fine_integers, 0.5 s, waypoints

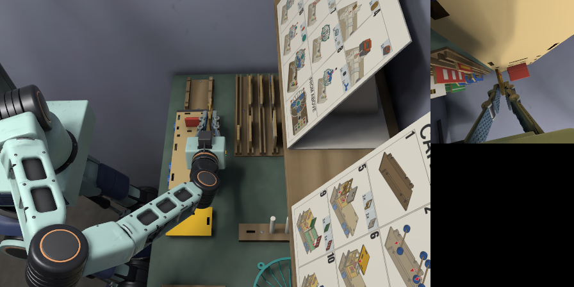R 410 169 94, 0 95 -31, -100 0 1, 13. Base. Camera 515 -562 1024, -8 57 -82, 100 3 -7
41025,16882,9351,-14333,14396,10503,1305,0,0,0

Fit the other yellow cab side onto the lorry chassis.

40987,15274,11041,-14332,14397,10503,1300,-17,-19,0
